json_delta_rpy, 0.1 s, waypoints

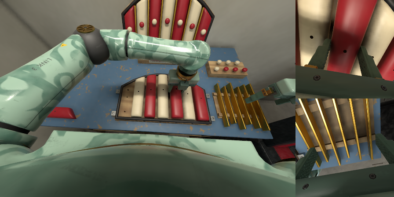R 333 -459 104, 1 -1 -100, -1 -100 1, 110. L 398 -123 49, 0 0 -100, 0 -100 0, 52. Base. Head 3 66. Camera 156 3 471, 41 2 -91, 5 -100 0

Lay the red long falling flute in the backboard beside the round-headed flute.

{"right": {"position": {"x": 0.0, "y": -0.4, "z": 0.0}, "rotation": {"roll": 0.8, "pitch": 0.4, "yaw": 0.3}}, "left": {"position": {"x": 0.4, "y": -0.2, "z": -5.5}, "rotation": {"roll": -0.1, "pitch": -0.4, "yaw": -0.4}, "grip": 0.38}, "head": {"pan": 0.5, "tilt": -0.2}}
